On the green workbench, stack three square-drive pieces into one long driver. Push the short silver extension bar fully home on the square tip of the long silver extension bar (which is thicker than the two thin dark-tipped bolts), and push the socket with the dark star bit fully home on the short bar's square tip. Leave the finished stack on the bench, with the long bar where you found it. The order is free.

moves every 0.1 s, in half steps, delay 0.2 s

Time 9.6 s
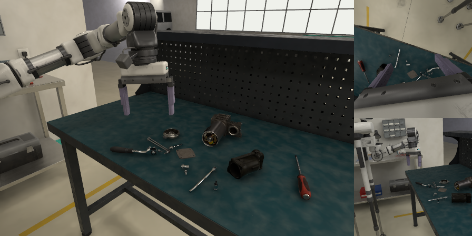C523 R482557390507599491401508515110e422521464

hold
R500494500
R500482500e500482500
R500466500e500464500
R500452500e500454500
R500448500e500452498
R500452500e500454498
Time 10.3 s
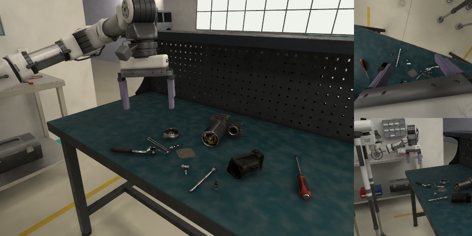C523 R482551390507599491402508515110e422517464

R500458500e500460500
R500466500e500464502
R500482500e500474502
hold
hold
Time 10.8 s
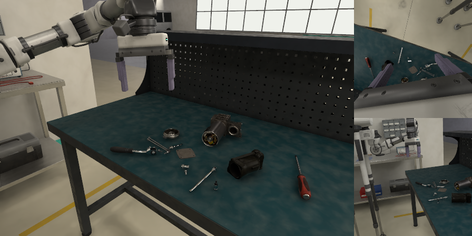C523 R482540390507599491402508515110e422506463

hold
hold
R502502500500500500460
R510522500506506498460
R520546500512510496460
R532572500520516494500
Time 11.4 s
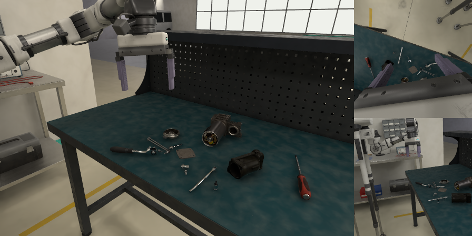C523 R483541390507599492402508516110e423505463

R542592500524520494464
R548608502528524492500
R552614502530526490500
R554616502532526490500
R554616500532526490500
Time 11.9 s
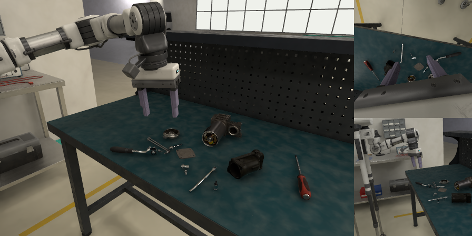C523 R492561390512599509406509532070e429509457

R554616500530528490500
R552612500530526490500
R544590500524520492500
R532566500518516494500
R520542500512512494500
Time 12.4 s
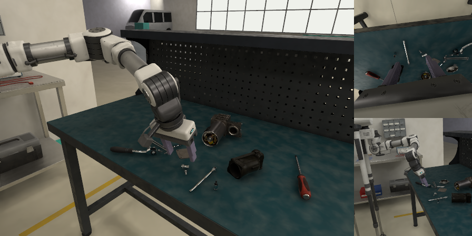C523 R506592391525591532417503556066e439519444

R514526500508508496500
R508512500
hold
R500500500
hold
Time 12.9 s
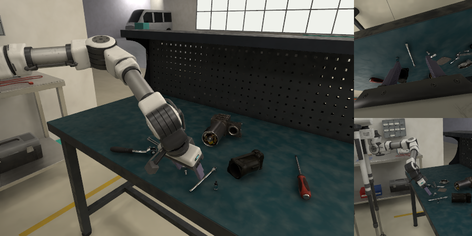C523 R511603390532587539423499564066e442524438

hold
R500500500500500500460
R500500500500500500460
R500500500500500500460
R500500500500500500464
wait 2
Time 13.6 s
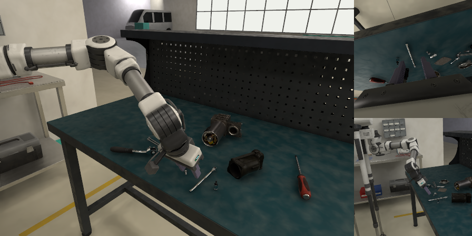C523 R511603390532587539423500564035e442524438

R502502502
R516510512
R532522524
R538540530500502500500
R536554530
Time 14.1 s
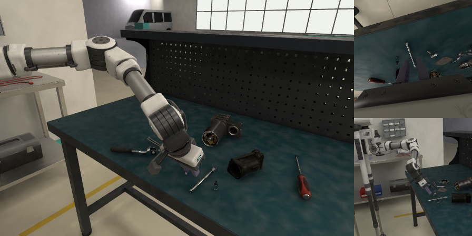C523 R514604392532587539423500564020e442525438

R522550518
R508536506
R500526500
R498518500
hold
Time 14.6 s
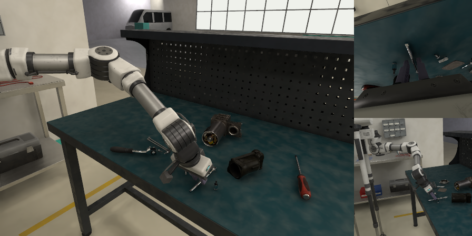C523 R520616397532587538423500564020e443532436

hold
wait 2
R500498500500500500480
hold
R500498502
hold
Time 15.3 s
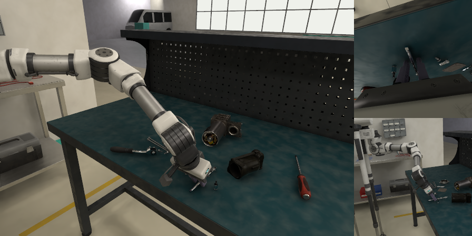C523 R520617397532587538424500564020e443533436

hold
hold
R500496500
R500476500
R500454500498500500500
R500432504490494500500e490470526
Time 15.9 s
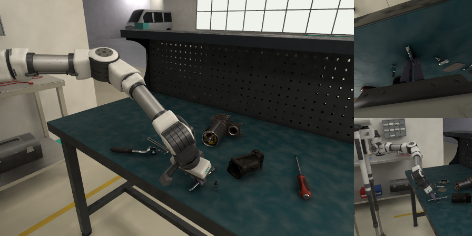C523 R520617397532587538424500564006e443533436

R498424510478488502500e484474540
R498434514466480502500
R498450518456474504500
R502458520452472504500
R502464520450472504500
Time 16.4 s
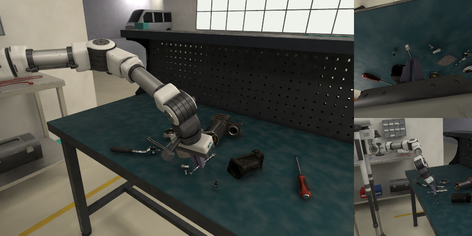C523 R519601399528592527418508557006e439527445

R500468518450472504500
R500470518450472502500
R502474518452472502500
R502476518452472504500
R504480520450472504500
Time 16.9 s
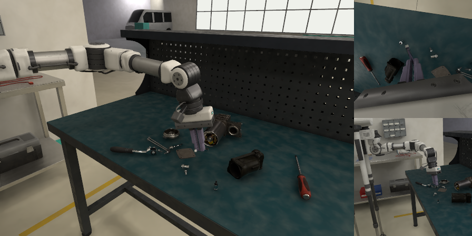C523 R519590404523596486406525522006e428533463

R504484520450472504500
R504488520452472504500
R504492520452472504500
R504496522452470502500
R504498522450472502500
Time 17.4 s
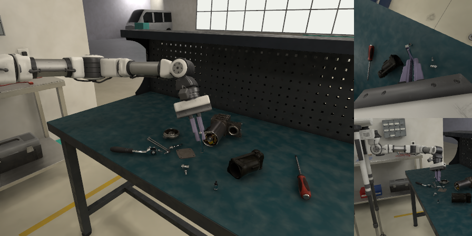C523 R520586409526585453403524489006e420543470

R506502522450472504500
R506508524452472504500
R504526518462478502500
R502542514472484502500
R502546508486492500500
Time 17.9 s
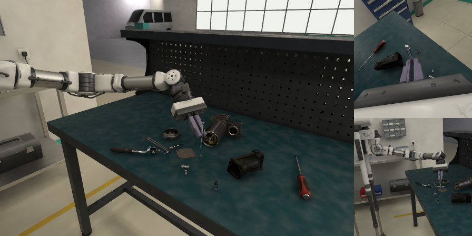C523 R522586415540558429411507456006e409561474

R502540502496496500500
R500528498
R500518498
R500508500
hold
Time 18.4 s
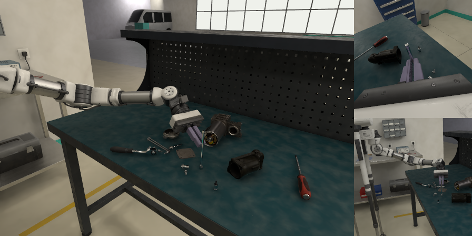C523 R522596417545549425414500448006e405571472

hold
R500498500
R500498500500500500524
hold
R500498500
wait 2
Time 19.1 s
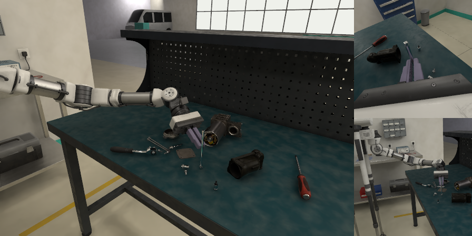C523 R522597417545549425414500449006e405571471

hold
R498498504
R488492520
R478486538
R474488548508488508500
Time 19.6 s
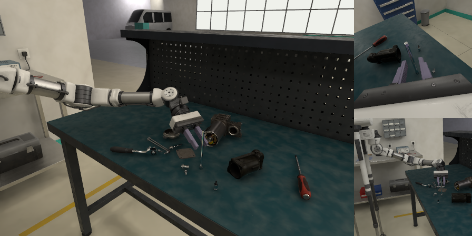C523 R522597417545549425414500449030e405571472

R478496550516474516500
R484506544522464520500
R490516536524458524500
R492520532526454528500
R490520532524454532500
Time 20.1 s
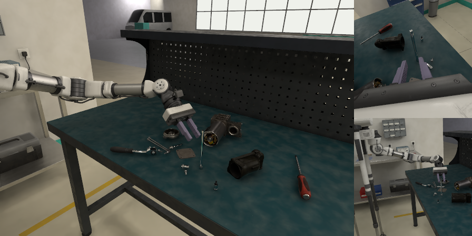C523 R516596430552563442427498432030e396561482

R488518532520454534500
R488518532518454534500e532442496
R488518530516454534500
R486518528512454536500
R482516528508454538500
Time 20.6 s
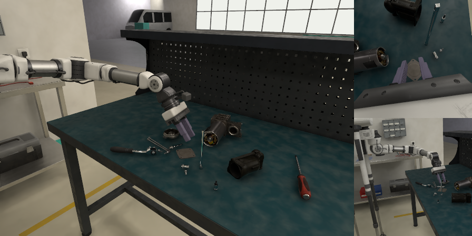C523 R514601438548584476458498409030e401545484

R482514526504454538500
R482514524502454538500
R482514524500454540500
R482514522496456538500
R482512520492456538500
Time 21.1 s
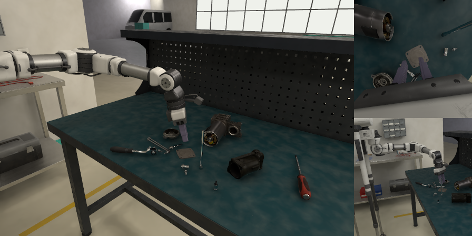C523 R510605445522598498501498400030e412537478

R482512518490456536500
R482512516488456534500
R486510512490464528500
R490506508492476520500
R494502504494484514500
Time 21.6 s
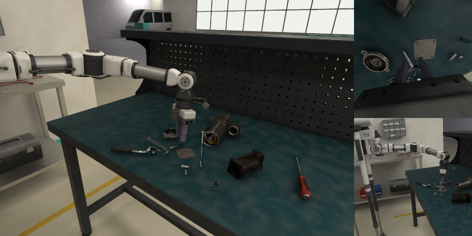C523 R505608451489599492543498410030e422538469

R496502504498490508500
R498502502500494504500
hold
hold
R504510508500500500490
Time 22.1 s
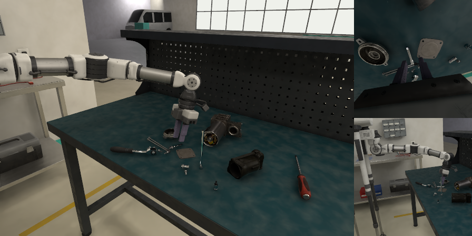C523 R503609452478597486556500417030e426540465

R506520516500496500500
R508530520
R506532518500496500500
R504528510
R502522504
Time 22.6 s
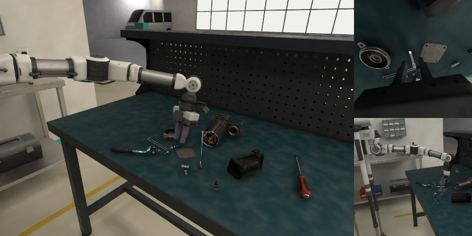C523 R504613455478596485558500418025e427542463

R500518500
R500514500
hold
hold
R502502500
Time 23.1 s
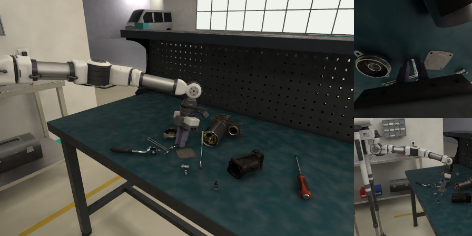C523 R505618456479596485559500419020e428545461

R504498498500500500480
hold
hold
hold
hold
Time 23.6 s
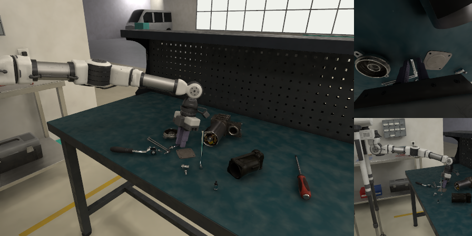C523 R505618456479596485558500419020e429545460

hold
R500498500
R500478500
R500452498500500498500
R506432492500510490500
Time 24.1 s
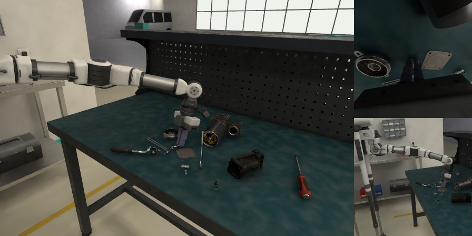C523 R505617456479596485559500419006e429545460

R514426484502522480500
R524440478504532470500
R528456472504540464500
R530462468504542460500
R532462466504544460500
